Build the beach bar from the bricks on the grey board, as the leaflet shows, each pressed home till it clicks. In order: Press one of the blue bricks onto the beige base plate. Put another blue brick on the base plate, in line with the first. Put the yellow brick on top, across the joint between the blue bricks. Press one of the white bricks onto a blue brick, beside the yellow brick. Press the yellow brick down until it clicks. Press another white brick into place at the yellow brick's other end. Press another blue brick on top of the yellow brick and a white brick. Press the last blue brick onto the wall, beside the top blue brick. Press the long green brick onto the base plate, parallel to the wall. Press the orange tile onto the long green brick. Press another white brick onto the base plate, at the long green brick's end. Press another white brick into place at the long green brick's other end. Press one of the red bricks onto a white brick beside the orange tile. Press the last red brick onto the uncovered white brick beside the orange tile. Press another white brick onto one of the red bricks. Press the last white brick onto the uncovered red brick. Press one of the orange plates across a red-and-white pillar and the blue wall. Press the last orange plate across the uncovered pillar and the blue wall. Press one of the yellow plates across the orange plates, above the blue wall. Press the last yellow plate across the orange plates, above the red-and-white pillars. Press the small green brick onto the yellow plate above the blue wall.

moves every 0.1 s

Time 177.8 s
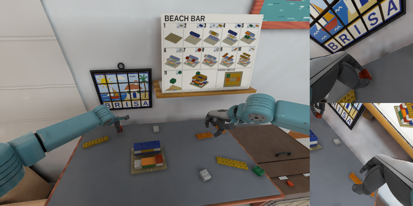C535 R566601339499600500472500596026t515518624i515575625m506544574e629548268 L449624363513599506536501407014t515474624i515433625m506456570e414564275 E484534

L533478451499507500500m500500497
L533477450499506499500e480490492
L534479450499506500500m500500497e486490494
L534483449499507500500e491493496
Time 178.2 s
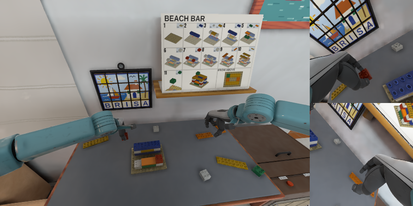C535 R566601339499600500472500596026t515518624i515575625m506544574e629548268 L464614340513599505526501403014t515474624i516433625m506456566e405561271 E484534

L535490449499507500500m500500497e496498498
L533498450499506500500e501503500
L530509456499506500500e505508501
L524518465499505500500m500499499
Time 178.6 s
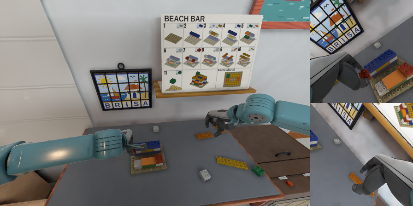C535 R566601339500600500472500596026t515518624i515575625m506544574e629549268 L476613323513599504518501402014t515474624i516433625m507456564e405562271 E484534

L516522478
L508522488499502500500
L503517496
L501511499
